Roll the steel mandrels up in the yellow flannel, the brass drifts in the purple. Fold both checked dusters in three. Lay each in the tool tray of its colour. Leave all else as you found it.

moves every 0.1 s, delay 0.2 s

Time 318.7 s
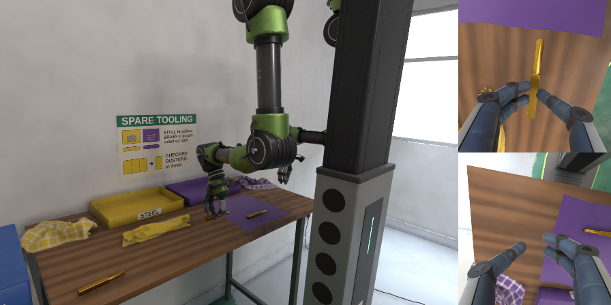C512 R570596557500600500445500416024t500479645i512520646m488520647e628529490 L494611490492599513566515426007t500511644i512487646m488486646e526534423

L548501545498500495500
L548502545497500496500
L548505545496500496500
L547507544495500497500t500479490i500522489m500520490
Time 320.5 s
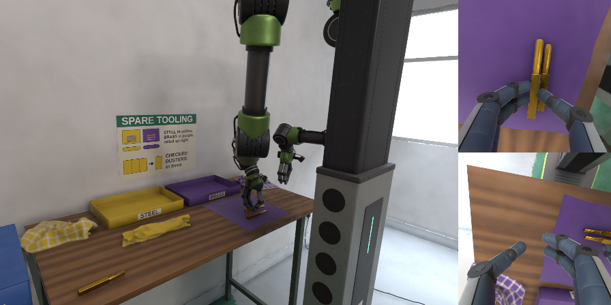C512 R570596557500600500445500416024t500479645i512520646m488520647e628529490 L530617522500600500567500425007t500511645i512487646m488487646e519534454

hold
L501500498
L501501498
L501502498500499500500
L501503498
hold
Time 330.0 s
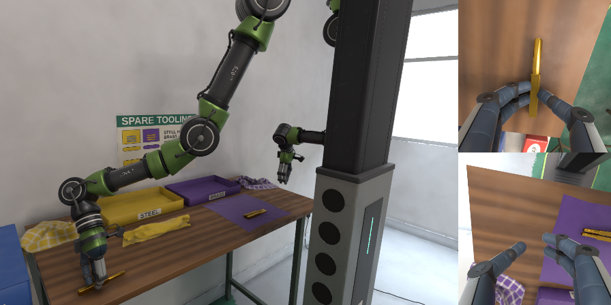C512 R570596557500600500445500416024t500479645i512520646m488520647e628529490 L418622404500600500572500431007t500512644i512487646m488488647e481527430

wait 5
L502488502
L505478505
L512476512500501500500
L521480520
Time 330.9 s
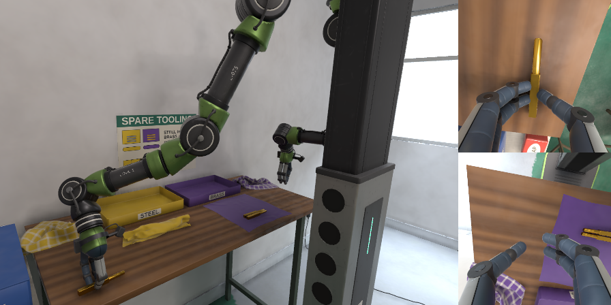C512 R570596557500600500445500416024t500479645i512520646m488520647e628529490 L418621405500600500572500431007t500512644i512487646m488488647e483528431

L531487531
L539491539500501500500
L546494546
L550496550
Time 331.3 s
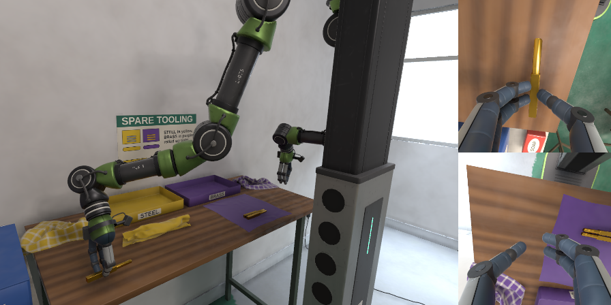C512 R570596557500600500445500416024t500479645i512520646m488520647e628529490 L425615411500600500572500430007t500512644i512487646m488488647e495532434

L552497551500501500500
L551497551500501501500t500478489i500519491m500522490
L550498549501501503500
L548498547501501505500
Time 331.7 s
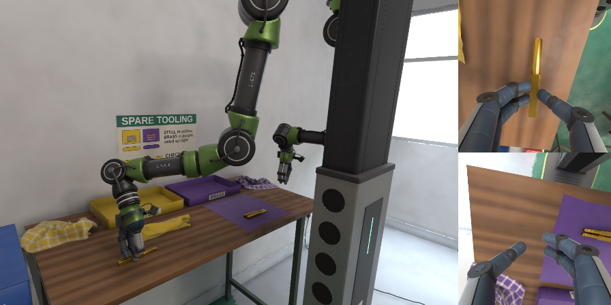C512 R570596557500600500445500416024t500479645i512520646m488520647e628529490 L442614429500600499571500429007t500512644i512487646m488488647e513535437

L547499545502501505500
L546499544503501505500
L546499544503501504500
L546499544504501504500
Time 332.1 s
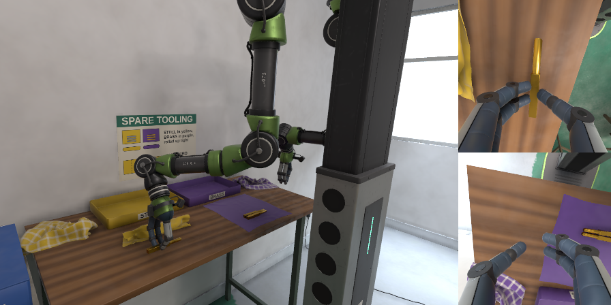C512 R570596557500600500445500416024t500479645i512520646m488520647e628529490 L455613441495600500570503429007t500512644i512487646m488488647e529535434

L546499544504502502500
L546499544505502501500
L546499544505502500500
L546500544505501499500
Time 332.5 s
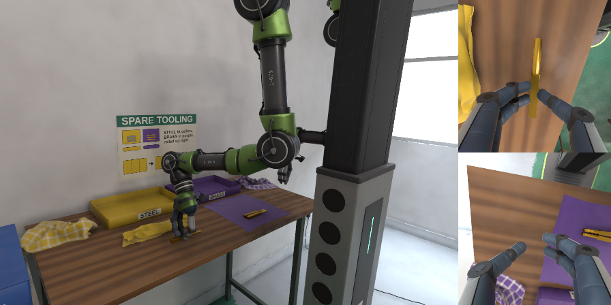C512 R570596557500600500445500416024t500479645i512520646m488520647e628529490 L470613455491600503569508428007t500512644i512487646m488488647e537533427

L546500544505501498500
L546500544505501497500
L545499545504502496500
L545499545503501495500
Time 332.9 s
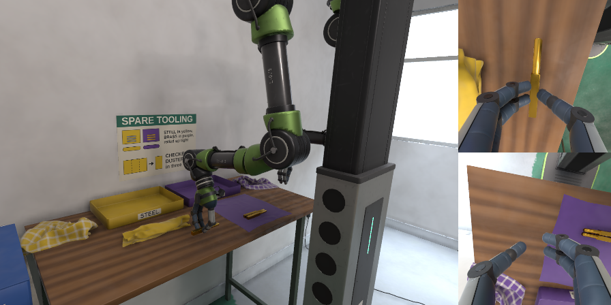C512 R570596557500600500445500416024t500479645i512520646m488520647e628529490 L485613469491599507567511427007t500512644i512487646m488488647e536532419

L545499545502501495500
L546500545501501495500
L546500546500501495500
L546500546498500496500
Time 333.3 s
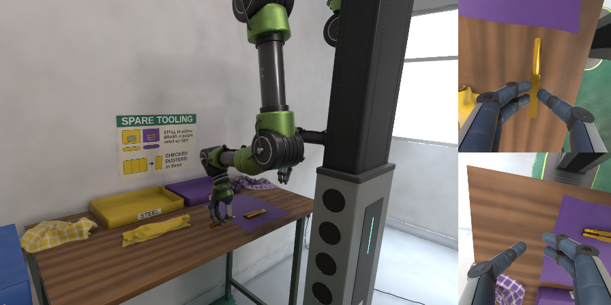C512 R570596557500600500445500416024t500479645i512520646m488520647e628529490 L501613485495599509567510426007t500512644i512487646m488488647e529533418

L546500547497500496500
L547501548496500497500
L548503548496500497500
L547504547495500498500
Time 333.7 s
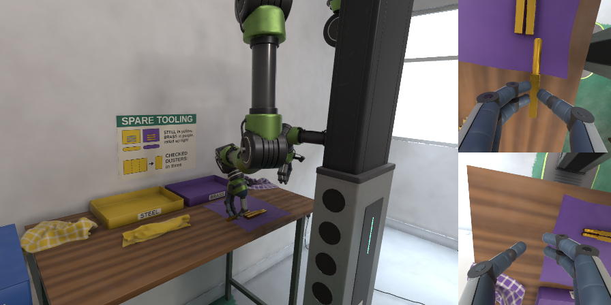C512 R570596557500600500445500416024t500479645i512520646m488520647e628529490 L516613499499600506567505426007t500512644i512487646m488488647e521535426

L542505542
L535506535497499499500
L527508526
L518509518
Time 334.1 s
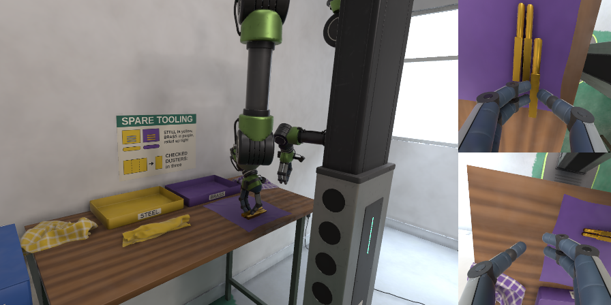C512 R570596557500600500445500416024t500479645i512520646m488520647e628529490 L529615510499600501566501425007t500512644i512487646m488488647e519535441

L511507510500500499500
hold
hold
Lt500479490i500520490
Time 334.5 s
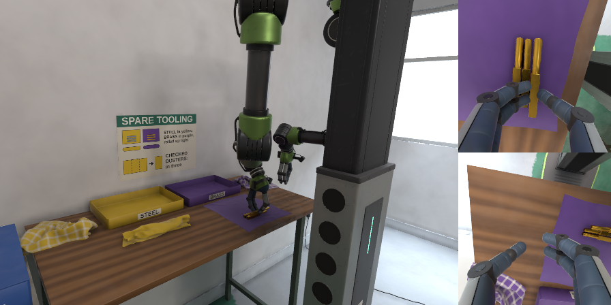C512 R570596557500600500445500416024t500479645i512520646m488520647e628529490 L535617516500600500567500426007t500512644i512487646m488488647e520535447

hold
hold
hold
hold
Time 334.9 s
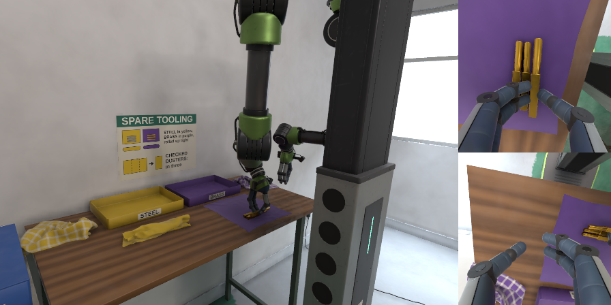C512 R570596557500600500445500416024t500479645i512520646m488520647e628529490 L535618516500600500567500426007t500512645i512487646m488488647e520535448

L499500498
hold
hold
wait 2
L503499496
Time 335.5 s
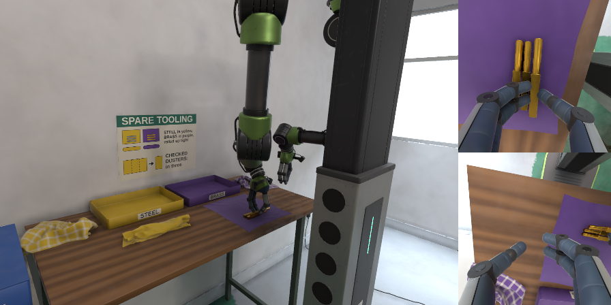C512 R570596557500600500445500416024t500479645i512520646m488520647e628529490 L535618516500600500567500426007t500512645i512487646m488488647e520535447

L506499493
L510500489500501500500
L512500487
L512502486500501500500
L511503487
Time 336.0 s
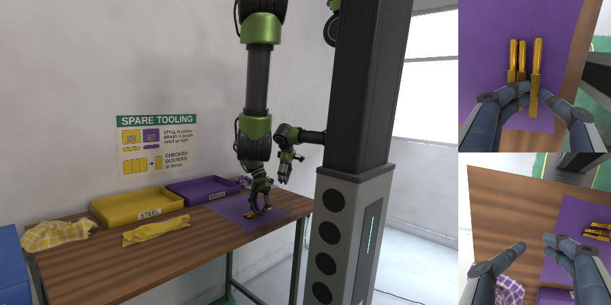C512 R570596557500600500445500416024t500479645i512520646m488520647e628529490 L538618513500600500566500425007t500512645i512487646m488488647e520535445

L509506489
L508508492
L505508494
L504507496
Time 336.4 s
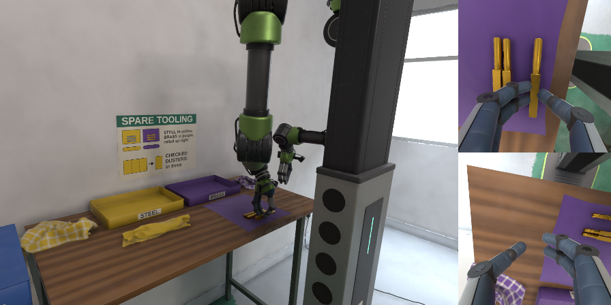C512 R570596557500600500445500416024t500479645i512520646m488520647e628529490 L540620510500600500566500425007t500512645i512487646m488488647e520535442

hold
hold
hold
hold
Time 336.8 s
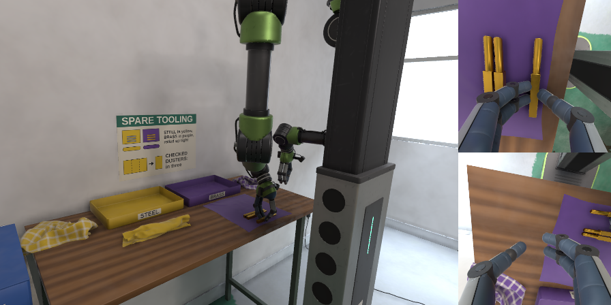C512 R570596557500600500445500416024t500479645i512520646m488520647e628529490 L541622509500600500566500425007t500512645i512487646m488488647e520535442

L500500500t500489496i500510496m500511496
Lt500501500i500501500m500501500
Lt500501500i500499500m500499500
Lt500502500i500497500m500497500
Lt500502499i500496499m500496499
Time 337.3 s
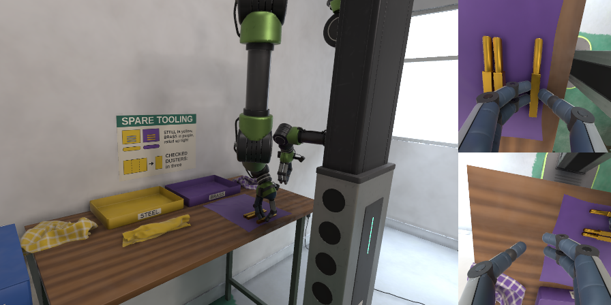C512 R570596557500600500445500416024t500479645i512520646m488520647e628529490 L541622509500600500566500425012t500515645i512486646m488486647e520535443

Lt500505499i500494500m500493499
Lt500505500i500496501
Lm500496500
Lm500499500
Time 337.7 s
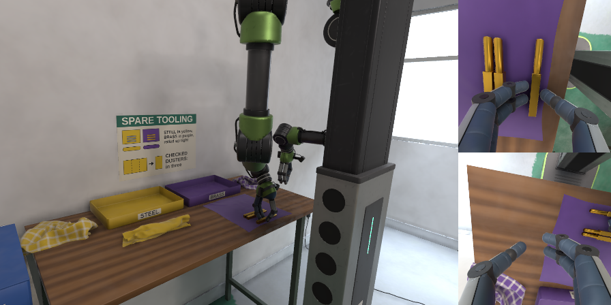C512 R570596557500600500445500416024t500479645i512520646m488520647e628529490 L541622509500600500566500425022t500520645i512481646m488480646e520535443

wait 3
L500497499t500509500i500491499m500492500
L500494499t500518500i500483499m500483500
L499490499500499500500t500524500i500476500m500476500
L499488499t500526500i500473500m500473500
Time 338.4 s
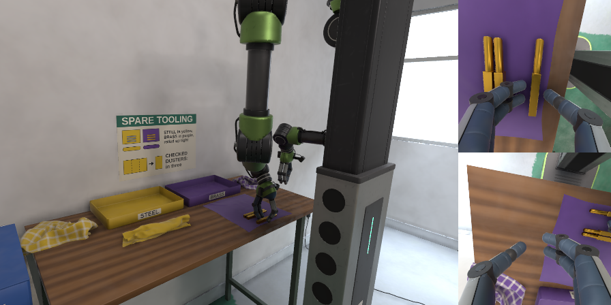C512 R570596557500600500445500416024t500479645i512520646m488520647e628529490 L541621509500600500566500425038t500529645i512473646m488473647e520535442

L498488500t500519500
L496490501
L493492504
L491494507i500498500
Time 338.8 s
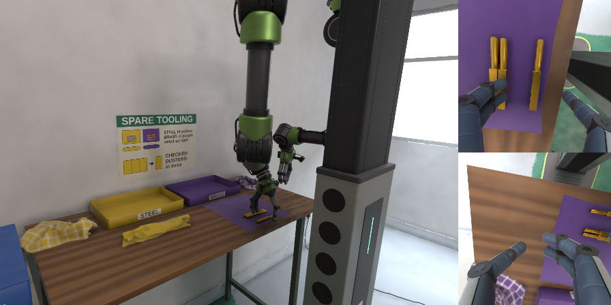C512 R570596557500600500445500416024t500479645i512520646m488520647e628529490 L540617510500600500567500425089t500554646i512448647m488447647e520535441

L489496509
L489498509
L490500508
L492502507
